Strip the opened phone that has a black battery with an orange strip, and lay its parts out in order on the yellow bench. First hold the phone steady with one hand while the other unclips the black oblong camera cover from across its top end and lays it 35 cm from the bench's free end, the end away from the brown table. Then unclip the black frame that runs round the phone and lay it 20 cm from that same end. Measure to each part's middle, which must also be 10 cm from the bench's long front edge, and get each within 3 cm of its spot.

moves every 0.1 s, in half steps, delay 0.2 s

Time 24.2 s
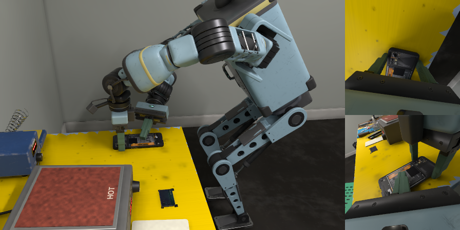C529 R480645468478540411403500524000e495617594 L463649467500600500485500599076e529557449

Re504504496 L497482497
L497480497
L497494497
L497500497
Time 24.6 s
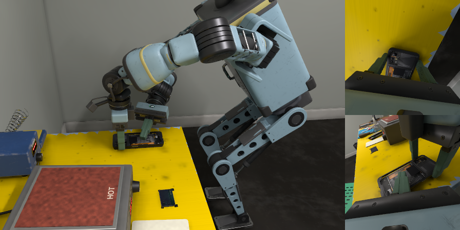C529 R481645468478539411403500524000e496619594 L463647467499600500485500599076e530556449

hold
hold
hold
R490536507
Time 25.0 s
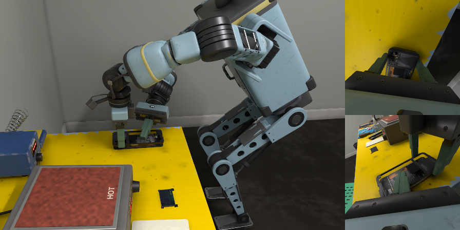C529 R481645468478539411403500524000e496619594 L463645467499600499485501599076e530556449

R491520508
R494490511
R499456520
R509428540 L503490494
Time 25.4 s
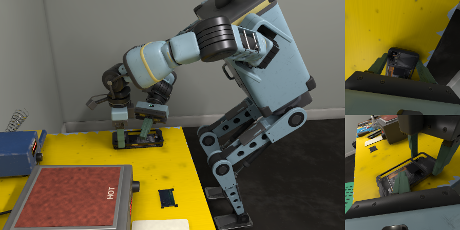C529 R480645469477542412403500525000e495618594 L463646467499600500485500599076e530556449

R518428562 L509482489
R520440579 L524482467
R523448585500500500540 L541488444
R522454580500500500540 L553494428
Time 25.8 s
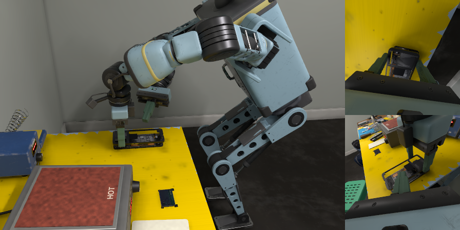C529 R483631479477544413403500525000e488613602 L464643464500600500485500599076e531555448

R519458572500500500540e481496560 L558500421501498499500
R512470552500500500540 L553506428
R507482531500500500540 L546512437499498499500
R504492513500500500540 L533520454
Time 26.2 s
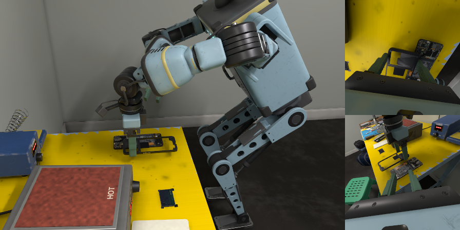C529 R487622495477545413403500526039e482611616 L476642449500600501485499599076e544556440

R501498504500500500540 L523526469
R500500500500500500535 L512526481
L506520489
R500500500 L504516496
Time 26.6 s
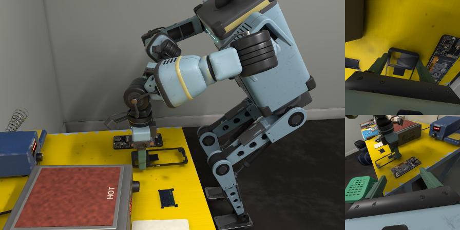C529 R487621498477545414403500526097e481610619 L482646440500600500484500599076e552560436

L501512499500500500513
hold
hold
hold
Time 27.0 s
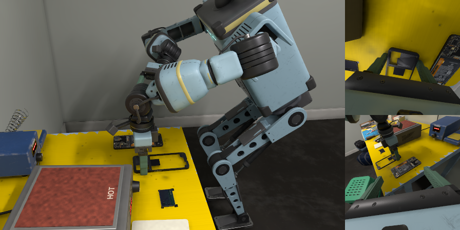C529 R488620498477545414403500526110e481610619 L483649439500600500484500599086e553561435

hold
L500504500
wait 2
L500492500
L500474500500500500521
L503442500
L510420502
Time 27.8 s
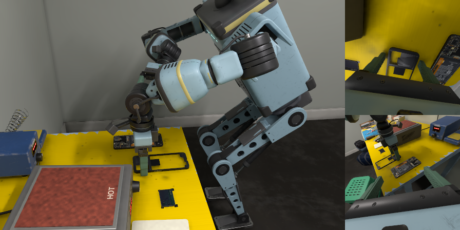C529 R487621498477545414403500526110e481610619 L483648439500600500484500599090e553561435

L517410504
L520414504
L518436502
L513462502
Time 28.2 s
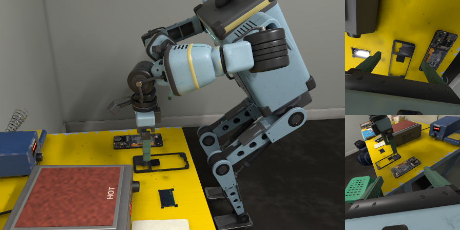C529 R487621498477545414403500526110e481610619 L485631439500600499484501599110e559557435

L507484502501500499500
hold
hold
hold
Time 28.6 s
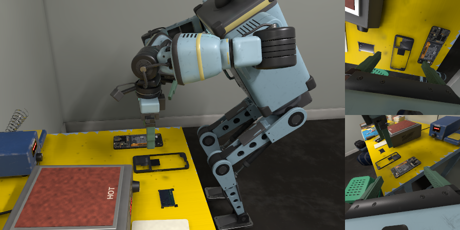C529 R487621498477545414403500526110e481610619 L488623440500600500484500599110e564555434

hold
L500500500
L501498501
L501498504
hold
L500500500
hold
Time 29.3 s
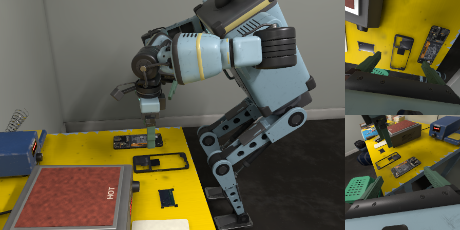C529 R487621498477545414403500526110e481610619 L488623440500600500484500599110e564555434

hold
hold
hold
hold
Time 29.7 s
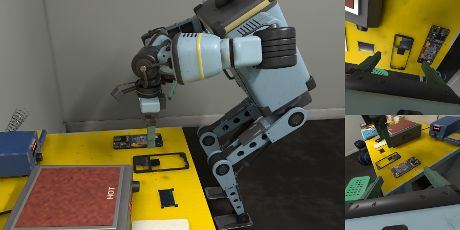C529 R487621498477545414403500526110e481610619 L488623440500600500484500599110e564555434

hold
hold
hold
hold
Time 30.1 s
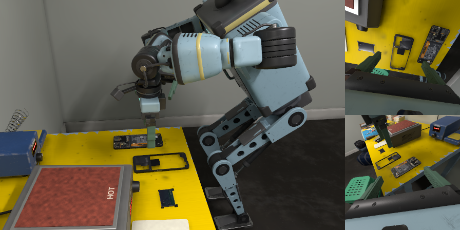C529 R487621498477545414403500526110e481610619 L488623440500600500484500599110e564555434

done
